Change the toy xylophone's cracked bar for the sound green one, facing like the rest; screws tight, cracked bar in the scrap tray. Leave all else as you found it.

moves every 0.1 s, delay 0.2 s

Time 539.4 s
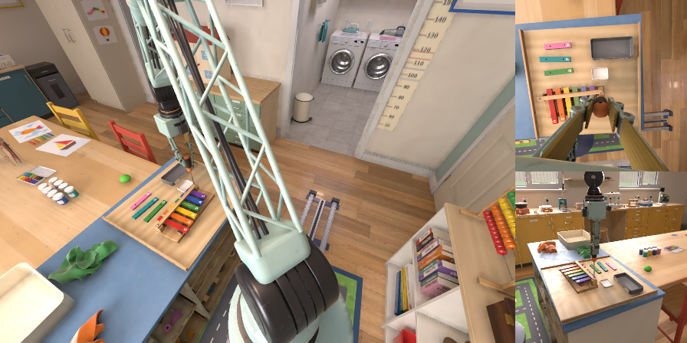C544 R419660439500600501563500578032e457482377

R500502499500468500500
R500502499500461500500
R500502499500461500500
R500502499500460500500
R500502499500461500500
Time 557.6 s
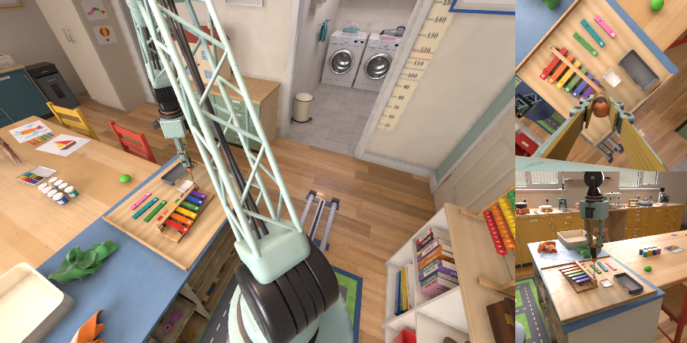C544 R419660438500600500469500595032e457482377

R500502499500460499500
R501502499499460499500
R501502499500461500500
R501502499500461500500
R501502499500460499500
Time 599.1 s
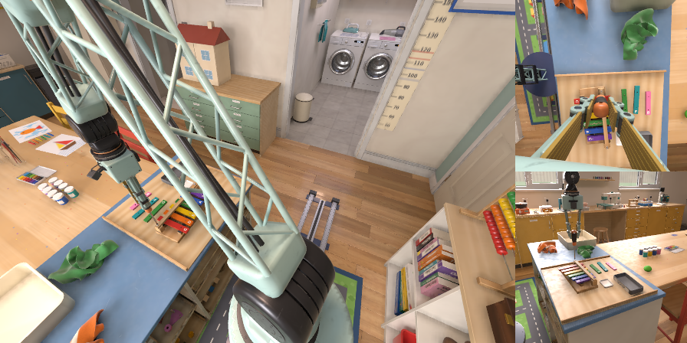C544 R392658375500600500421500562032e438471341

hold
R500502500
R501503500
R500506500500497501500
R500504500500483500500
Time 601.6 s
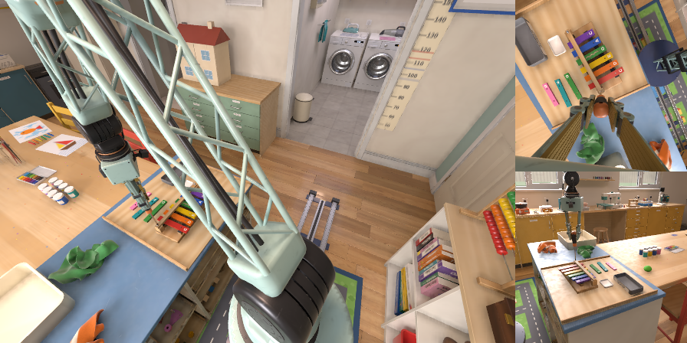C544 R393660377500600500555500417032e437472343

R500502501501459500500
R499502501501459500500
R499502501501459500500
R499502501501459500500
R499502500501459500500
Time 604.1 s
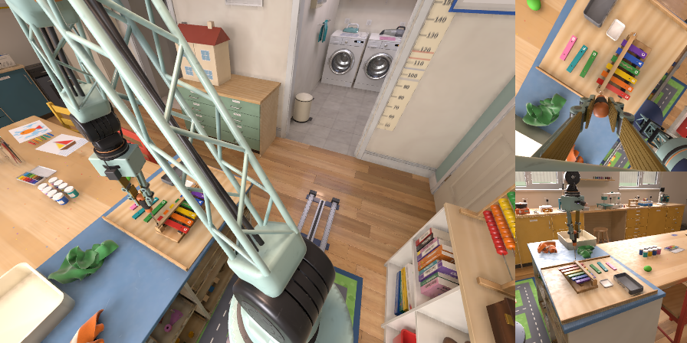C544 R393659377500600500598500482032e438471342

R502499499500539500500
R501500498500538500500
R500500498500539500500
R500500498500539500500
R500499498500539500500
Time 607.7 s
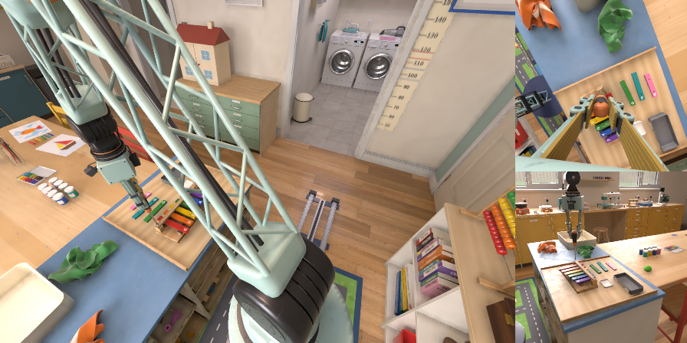C544 R391660376500600500450500586032e436472342

R501502498500468501500
R501502498500462500500
R500502499500461500500
R501502499500460500500
R501502500500460500500
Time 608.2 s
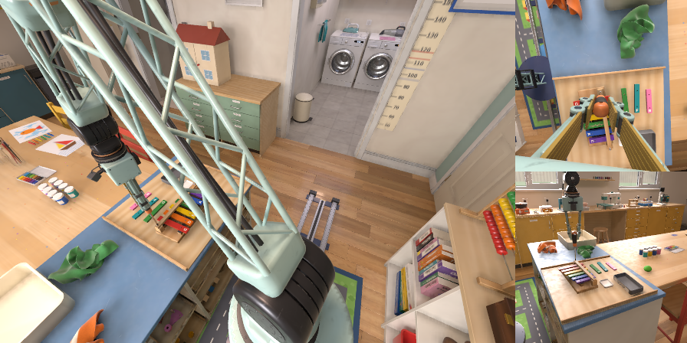C544 R391660375500600500416500555032e436472342

R501502500500460500500
R501502500500460500500
R502502500500461500500
R502502500500461500500
R501502500500460500500
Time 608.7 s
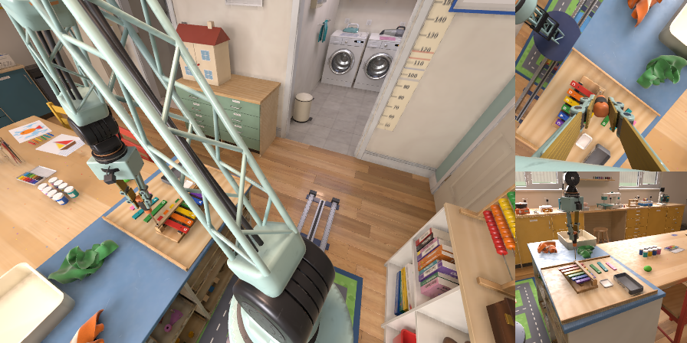C544 R392660375500600500401500490032e437472342

R501502501500460500500
R501502501500460500500
R501502501500460500500
R501502501500461501500
R501502501500461500500
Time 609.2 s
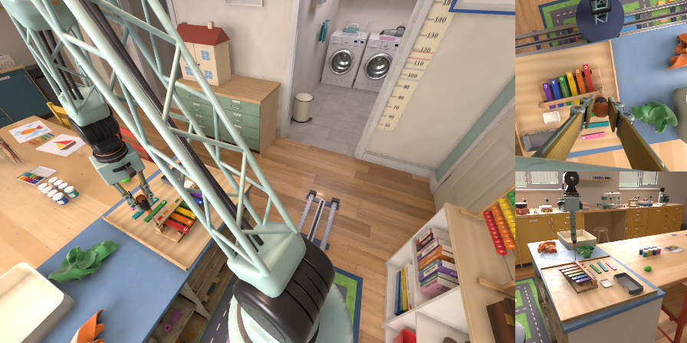C544 R392660375500600500440500420032e437472342

R500502501500460500500
R500502501500460500500
R500502502500461500500
R500502502500461500500
R500502501500460500500
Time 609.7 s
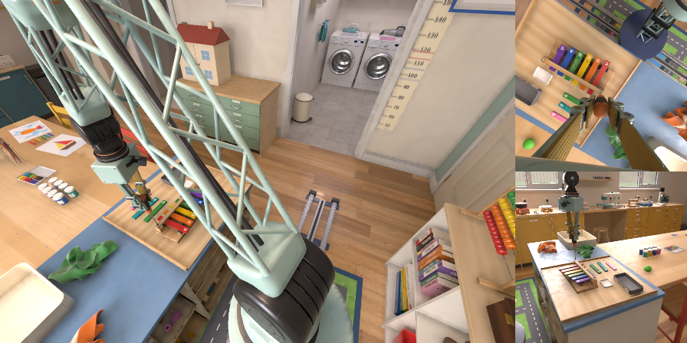C544 R393660376500600500511500401032e437472342

R500502501500460500500
R500502501500461500500
R499502501500461500500
R499502501501460500500
R499502500501460500500
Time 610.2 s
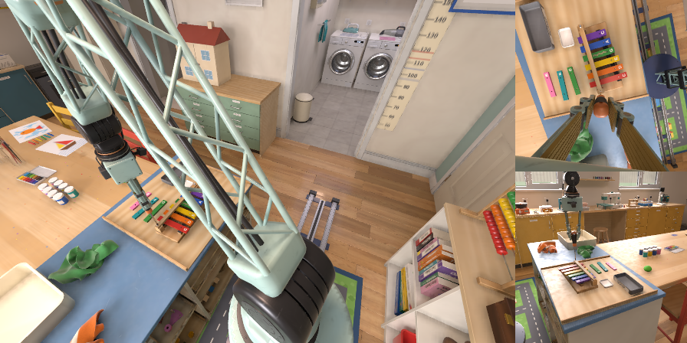C544 R393660377500600500576500435032e437472343

R499502501500460500500
R499502501500461500500
R499502500500461500500
R499502499501460500500
R499502500501462500500
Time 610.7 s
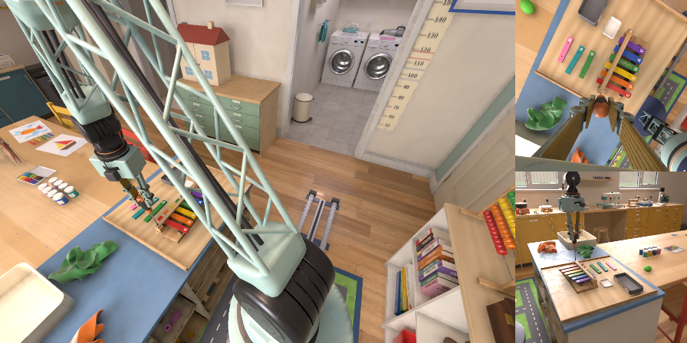C544 R392660377500600499600500497032e437472343

R499502500500468500500
R499502500500475500500
R500502500500483500500
R500502500500490500500
R500502500
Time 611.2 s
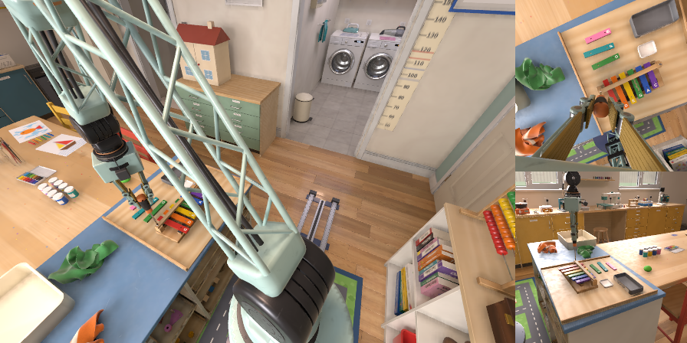C544 R392660377500600500582500557032e437472342

R500502499500499500500
hold
hold
R500500500
R500497500
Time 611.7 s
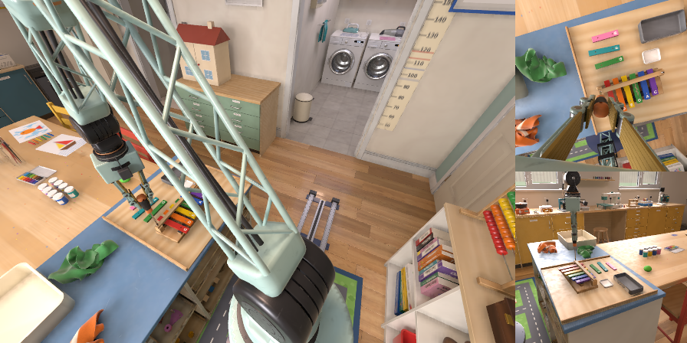C544 R391660377500600500577500564032e437472342

R500496500
R500495500500503500500
R501497500500517500500
R501499500500533500500
R501500500500539500500
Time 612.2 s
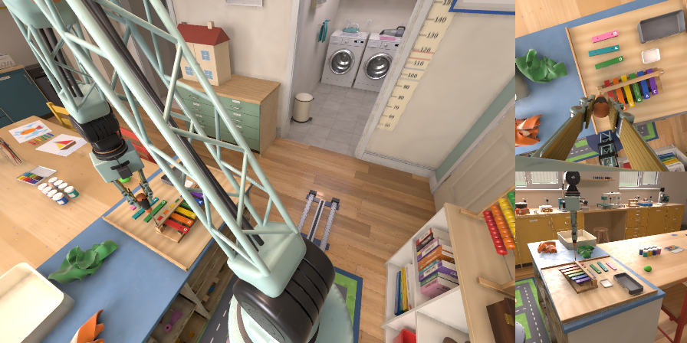C544 R392659377500600500578500563032e438471342

R501500500500539500500
R502500500500539500500
R502500499500538500500
R501500499500538500500
R501499499500539500500
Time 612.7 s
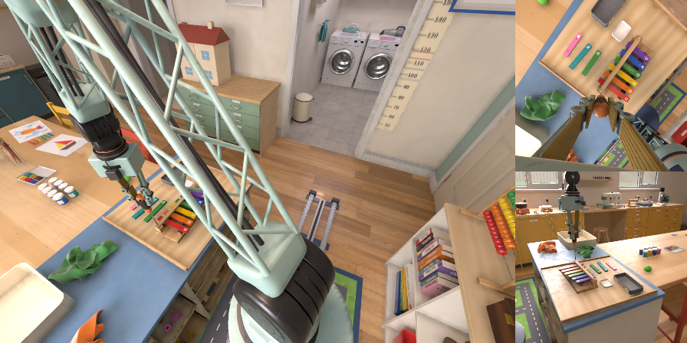C544 R392659377500600500600500498032e438471342

R501500499500539500500
R501500499500539500500
R500500499500539500500
R500499498500539500500
R500499498500539500500
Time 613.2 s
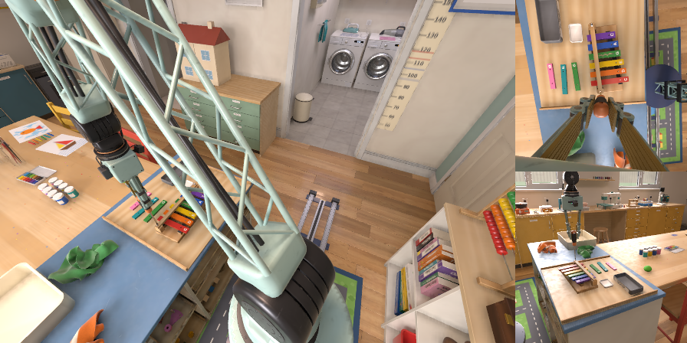C544 R393659376500600500567500425032e439471342

R500500499499538500500
R500500499499539500500
R499500499499539500500
R499500498500539500500
R499500499500539500500
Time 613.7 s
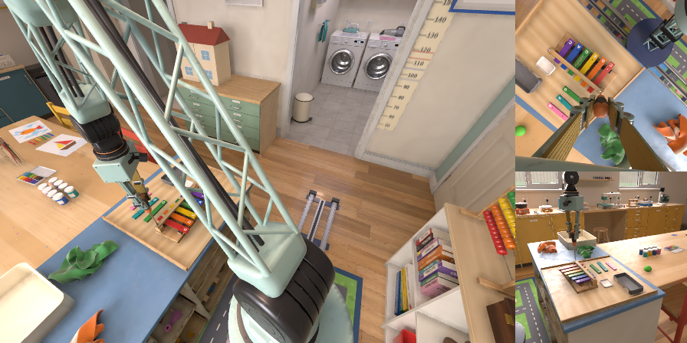C544 R393659375500600500498500400032e438471341

R499500499500539500500
R499499499500539500500
R499500499500539500500
R499500500500538500500
R498500500500539500500
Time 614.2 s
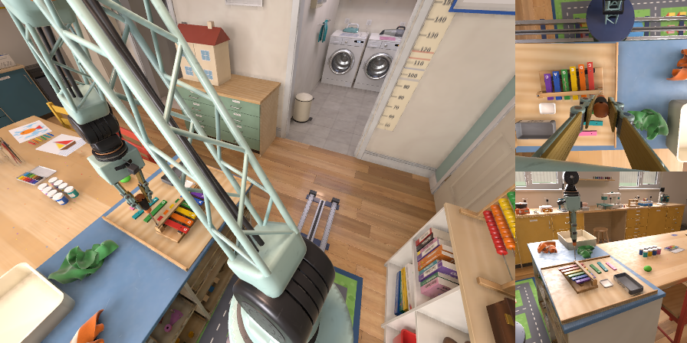C544 R392659375500600500435500424032e438471341

R498499500500539500500
R499499500500539500500
R499500501500539500500
R499500501500539500500
R498500501500538500500
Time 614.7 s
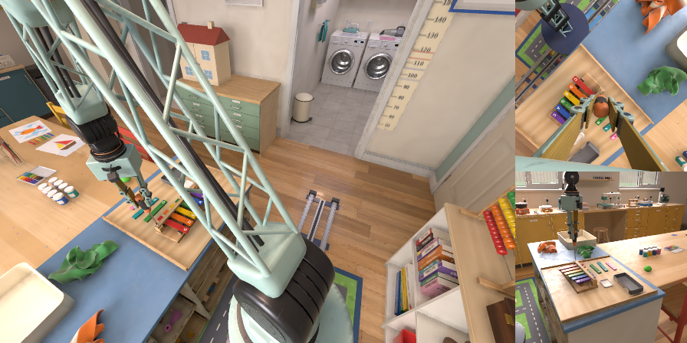C544 R392658375500600500400500496032e438471341

R499500501500539501500
R499500501500539501500
R500500501500537500500
R500500501500531500500
R499500501500523500500
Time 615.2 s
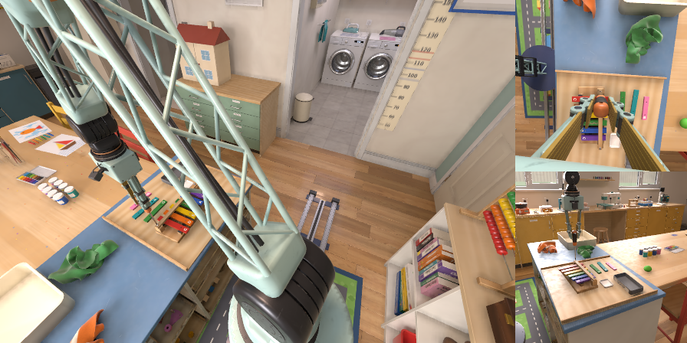C544 R391659375500600500424500565032e437471341

R500499500500515500500
R500500500500509500500
R500500500500504500500
hold
hold
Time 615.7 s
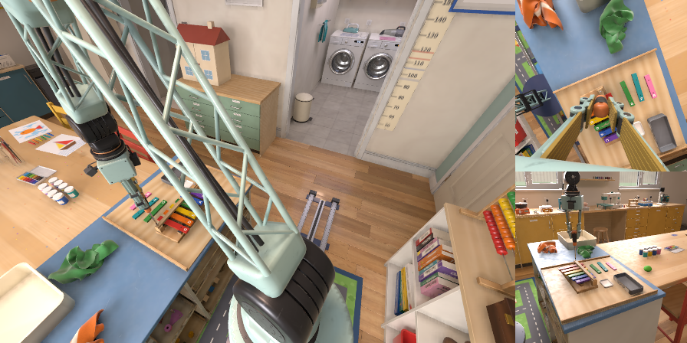C544 R391659376500600500449500586032e437471341

R501501500
R501502501
R501504501
R500505500500498500500
R500504499500484500500
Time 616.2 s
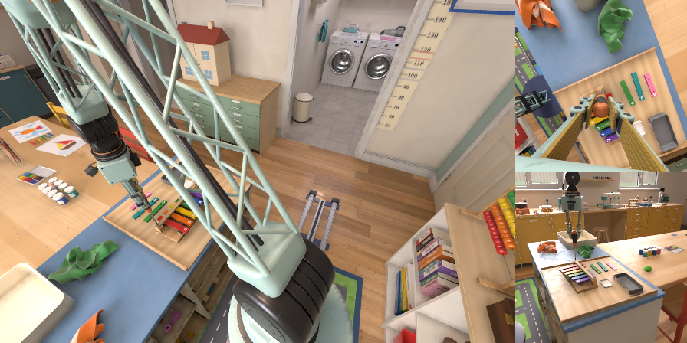C544 R391659376500600500449500586032e437471341

R500502499500468500500
R501502499500462500500
R501502499500461500500
R501502499500460500500
R501502499500460500500
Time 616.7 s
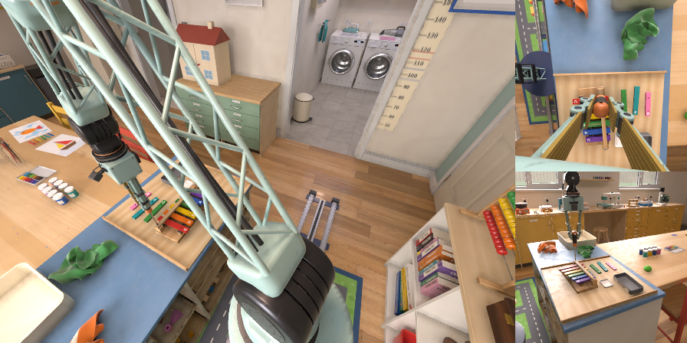C544 R391660376500600500412500548032e437472342

R501502499500460499500
R501502499500461500500
R501502499500461500500
R501502500500460499500
R501502500500460499500
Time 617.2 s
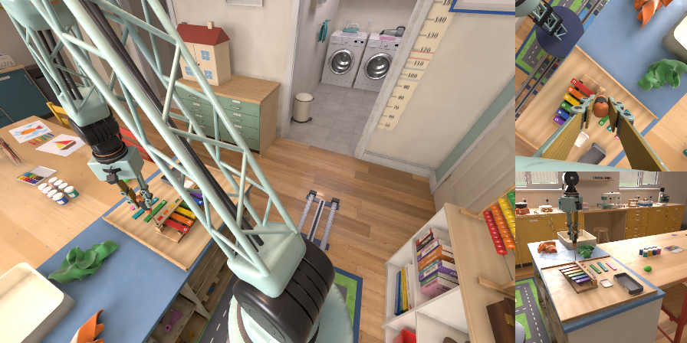C544 R392660375499600500403500475032e437471341

R502502500500460500500
R502502501500461500500
R501502501500461499500
R501502501500460499500
R501502500500460500500
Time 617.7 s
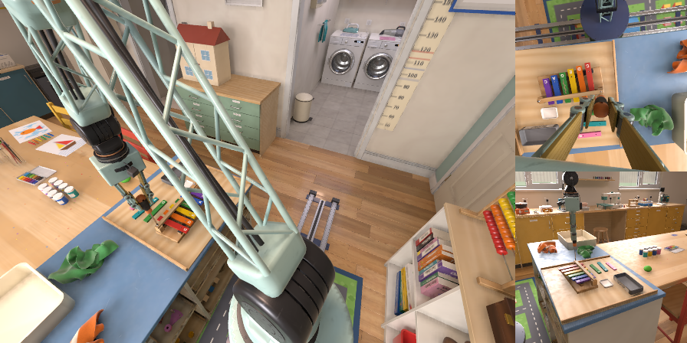C544 R393660375500600500446500416032e437471342

R501502501500460500500
R500502501500461499500
R500501501500461499500
R501501501500460500500
R501501501500461500500
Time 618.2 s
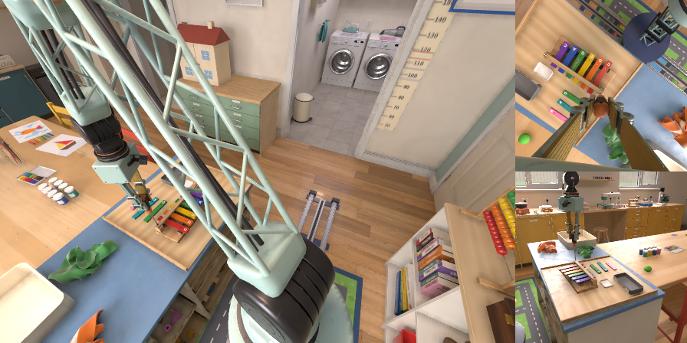C544 R393660376500600500519500402032e437472342

R500501501500461500500
R499501501500460500500
R499501501500461500500
R500501501500461500500
R499501501500461500500
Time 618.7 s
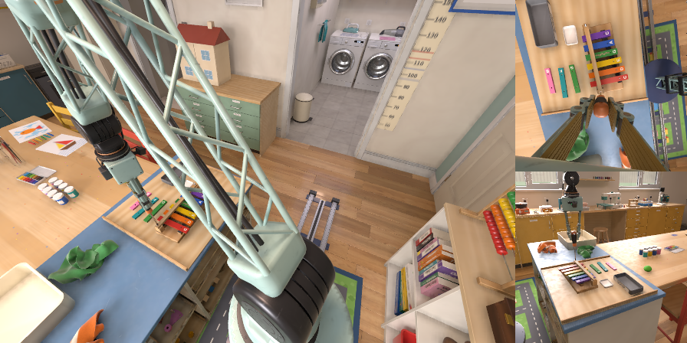C544 R393660377500600500581500441032e438472342

R499501500500460499500
R499501500500461499500
R499501500500461500500
R500501500500461500500
R499501500500463500500
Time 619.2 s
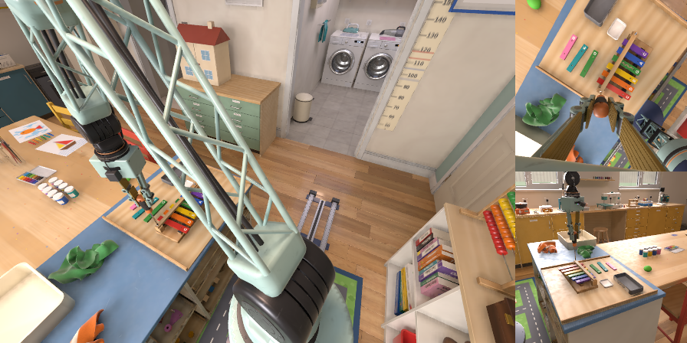C544 R392660377500600500599500512032e437472343

R499501500500468499500
R499501500500475499500
R500501500501483500500
R500501500501490500500
R500501500
